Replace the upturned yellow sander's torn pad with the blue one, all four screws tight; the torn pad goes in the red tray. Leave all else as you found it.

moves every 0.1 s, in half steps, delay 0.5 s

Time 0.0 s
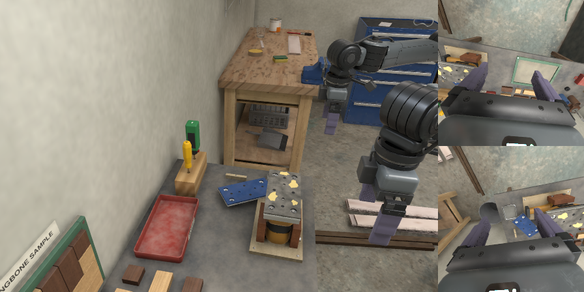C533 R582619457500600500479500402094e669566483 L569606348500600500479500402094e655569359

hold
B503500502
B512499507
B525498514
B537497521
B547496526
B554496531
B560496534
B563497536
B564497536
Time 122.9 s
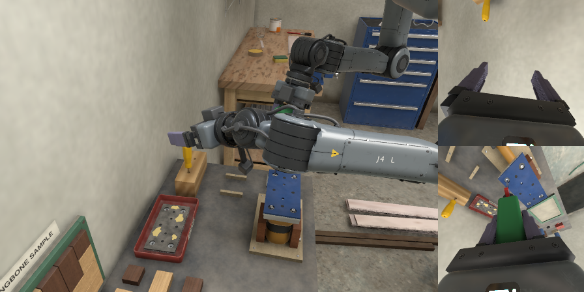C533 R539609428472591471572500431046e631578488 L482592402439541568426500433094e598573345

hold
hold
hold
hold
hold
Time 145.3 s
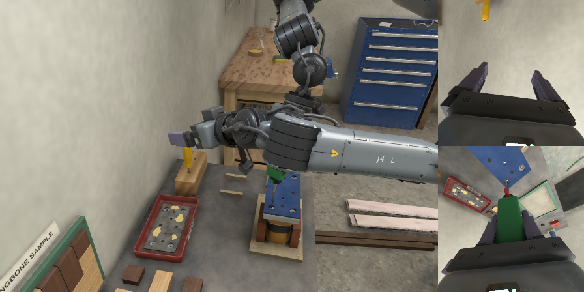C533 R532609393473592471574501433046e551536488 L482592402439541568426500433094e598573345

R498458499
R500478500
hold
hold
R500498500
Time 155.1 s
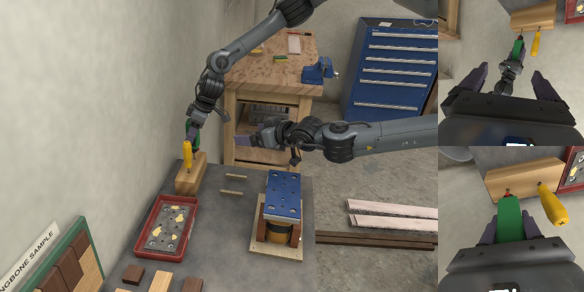C533 R472649485464593507483500402046e556543505 L520622449439541568426500433094e633573381

hold
R497498501
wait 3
R498500499499500502518
hold
hold
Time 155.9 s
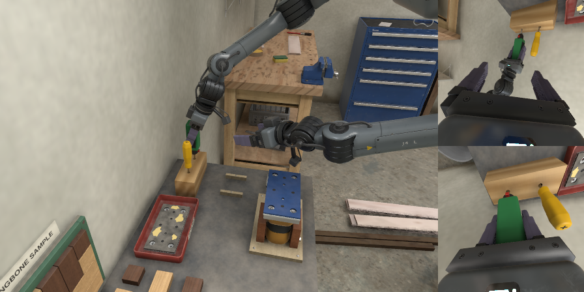C533 R472650485464593507483500402046e556543504 L520622449439541568426500433094e633573381

hold
hold
hold
R506490501501500498516
R512470499e499484549
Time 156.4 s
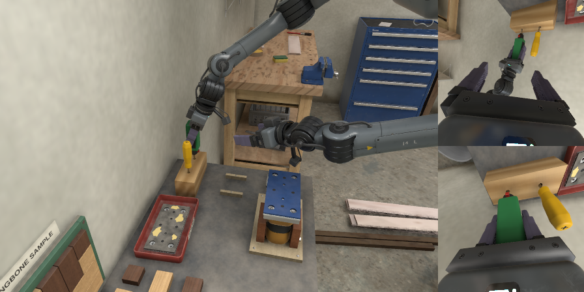C533 R472650485463593506483500402059e556543505 L520622449439541568426500433094e633573381

R519446499e501476575
R531426496
R538416493498500499514
R542412493 L500500500
R548416491e514476559
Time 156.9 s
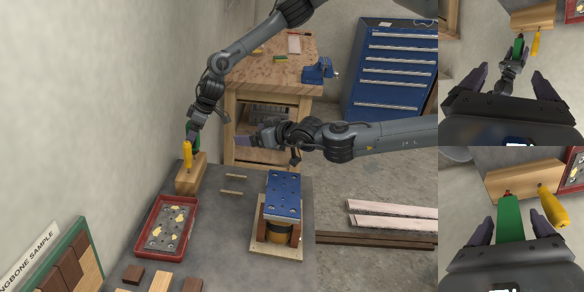C533 R473647485464593506483500402080e556542510 L520622449439541568426500433094e633574381

R552424491e512478549
R548440491500500500500
R535456494
R521474495
hold
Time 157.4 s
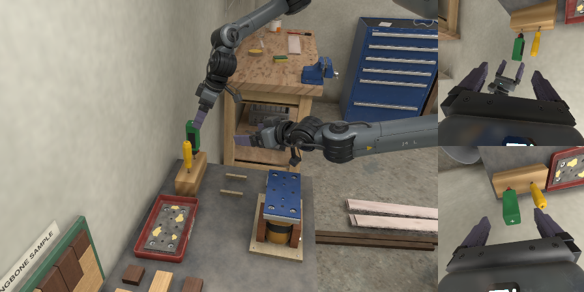C533 R484625483463593506483499402094e559536531 L520622449439541568426500433094e633574381

hold
R500500500
hold
hold
hold
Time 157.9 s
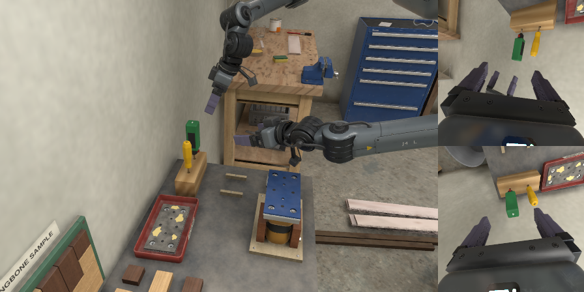C533 R492614482463593506483499402094e562534537 L520622449439541568426500433094e633574381

hold
hold
R501500498
hold
hold
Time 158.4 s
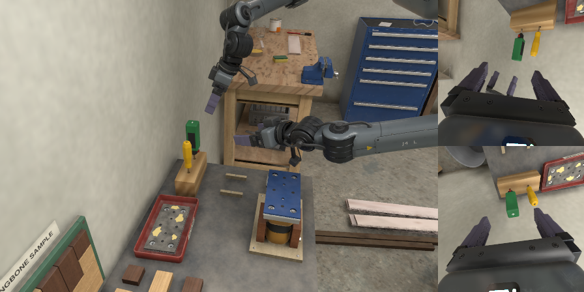C533 R492614482463593506483499402094e562534536 L520622449439541568426500433094e633574381

hold
hold
hold
hold
hold
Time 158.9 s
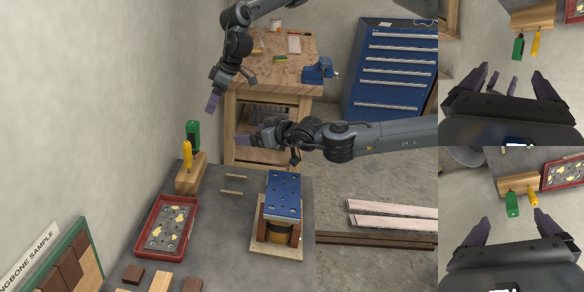C533 R492614482463593506483499402094e562534536 L520622449439541568426500433094e633574381

done
